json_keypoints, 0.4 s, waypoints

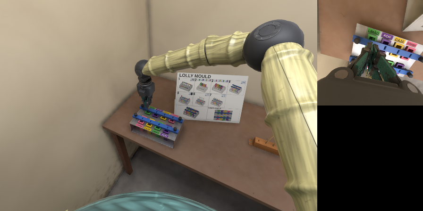R 689 321 169, 5 0 -100, -6 -100 0, 1. Base. Camera 126 30 779, 66 26 -71, 37 -93 0
{"arm": {"points": [683.0, 321.0, 288.6, 689.3, 331.5, 168.8, 688.1, 310.6, 168.7]}, "base": [0.0, 0.0, 0.000]}

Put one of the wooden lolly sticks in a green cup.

{"arm": {"points": [682.0, 320.6, 252.2, 688.7, 330.8, 132.4, 687.6, 310.8, 132.3]}}
